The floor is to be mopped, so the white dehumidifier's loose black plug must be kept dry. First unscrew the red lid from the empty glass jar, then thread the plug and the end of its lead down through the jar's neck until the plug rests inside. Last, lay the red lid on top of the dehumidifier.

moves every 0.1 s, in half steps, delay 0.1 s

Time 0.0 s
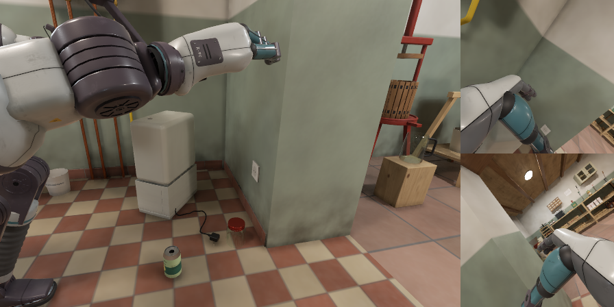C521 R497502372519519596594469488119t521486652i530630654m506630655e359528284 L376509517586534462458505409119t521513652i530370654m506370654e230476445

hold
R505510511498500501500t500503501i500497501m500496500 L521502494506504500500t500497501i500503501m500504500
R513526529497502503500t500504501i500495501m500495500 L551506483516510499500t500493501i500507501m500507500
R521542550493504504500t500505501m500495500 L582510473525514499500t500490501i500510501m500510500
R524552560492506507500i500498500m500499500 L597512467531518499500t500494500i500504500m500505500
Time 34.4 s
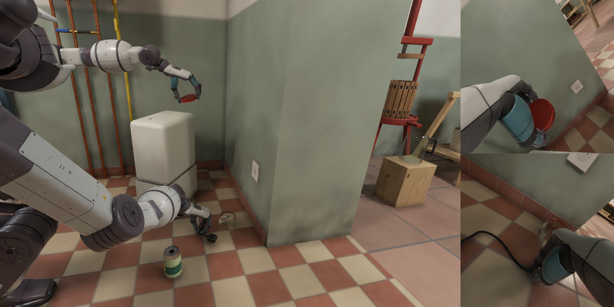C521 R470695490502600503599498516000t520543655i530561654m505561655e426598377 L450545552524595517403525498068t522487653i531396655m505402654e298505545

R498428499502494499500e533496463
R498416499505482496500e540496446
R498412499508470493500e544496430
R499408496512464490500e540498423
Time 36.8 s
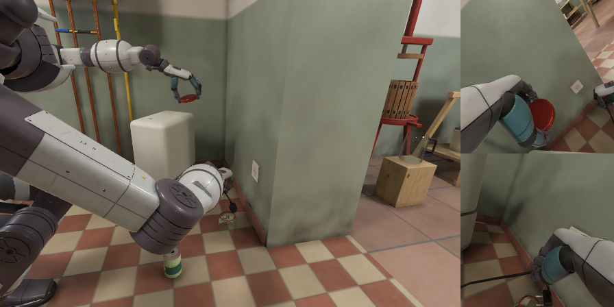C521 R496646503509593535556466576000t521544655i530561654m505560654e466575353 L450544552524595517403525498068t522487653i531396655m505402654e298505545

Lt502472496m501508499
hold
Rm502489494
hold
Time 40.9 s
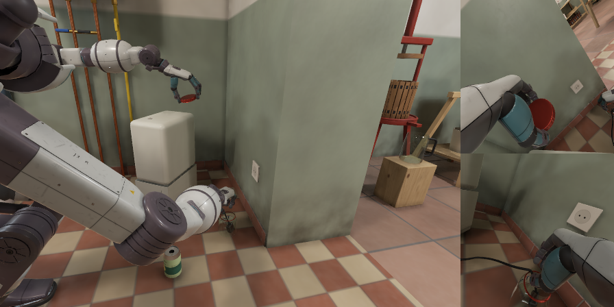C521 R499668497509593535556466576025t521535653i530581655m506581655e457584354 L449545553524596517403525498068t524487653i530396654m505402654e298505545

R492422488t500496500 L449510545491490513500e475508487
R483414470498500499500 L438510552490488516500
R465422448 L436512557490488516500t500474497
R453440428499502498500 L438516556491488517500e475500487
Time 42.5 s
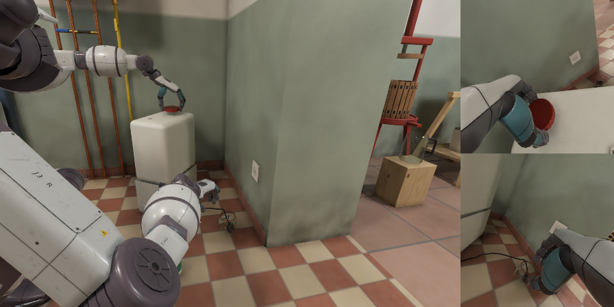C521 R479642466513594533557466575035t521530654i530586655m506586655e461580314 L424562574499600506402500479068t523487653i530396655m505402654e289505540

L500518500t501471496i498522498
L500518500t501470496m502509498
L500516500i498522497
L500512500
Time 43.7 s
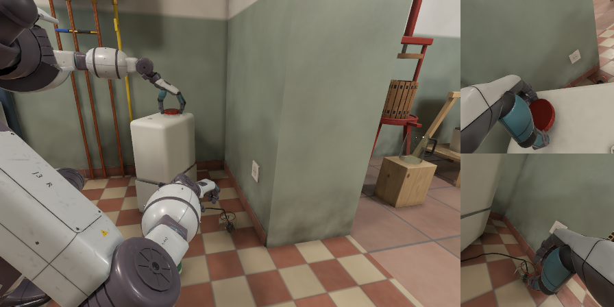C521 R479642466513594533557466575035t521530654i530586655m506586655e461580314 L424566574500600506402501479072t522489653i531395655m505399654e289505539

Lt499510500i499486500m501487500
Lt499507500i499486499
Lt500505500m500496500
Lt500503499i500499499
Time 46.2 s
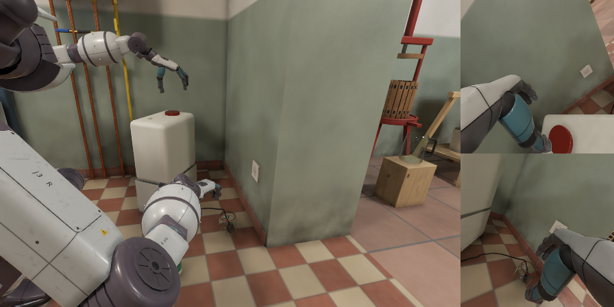C521 R479642466512594533557466575079t521508654i530608655m506608655e460579314 L430534566513597522403517480095t521500653i530384655m505384654e287507538

L521472473508502493500
L511484486505500494500
hold
hold
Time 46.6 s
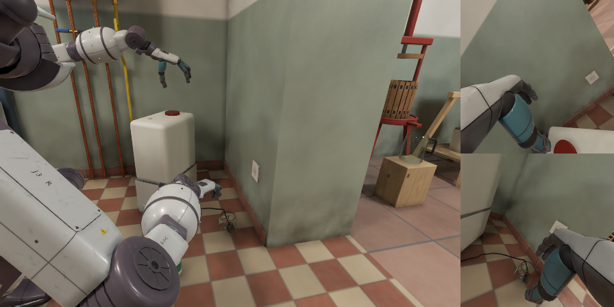C521 R479642466512594533557466575079t521508654i530608655m506608655e460579314 L434527561518594528405524482096t521500653i530384655m505384654e288506539

hold
L500500500
hold
hold
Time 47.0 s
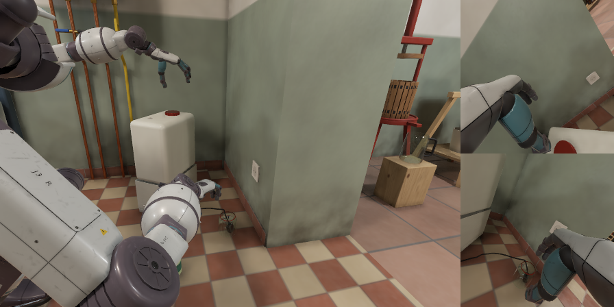C521 R479642466512594533557466575079t521508654i530608655m506608655e460579314 L434527561518594528405524482096t521500653i530384655m505384654e288506539

hold
hold
hold
hold
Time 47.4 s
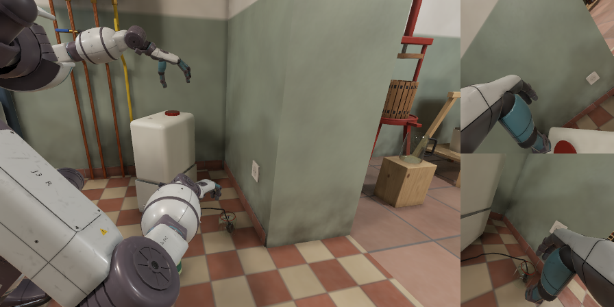C521 R479642466512594533557466575079t521508654i530608655m506608655e460579314 L434527561518594528405524482096t521500653i530384655m505384654e288506539

done
